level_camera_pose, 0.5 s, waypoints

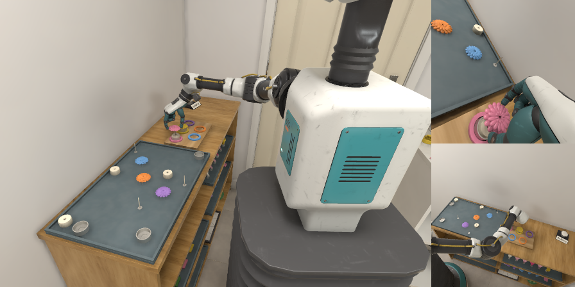R -177 553 1053, -2 100 0, -94 -2 -35, 33, tips 15 13 125, 15 78 126, 7 44 67, -10 41 60, -22 40 54. Base. Camera 650, 2 52 85, 100 -4 0
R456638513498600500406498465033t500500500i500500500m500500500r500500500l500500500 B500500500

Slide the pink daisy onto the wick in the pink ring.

R456640516499600500406499466018t500506500i500495499
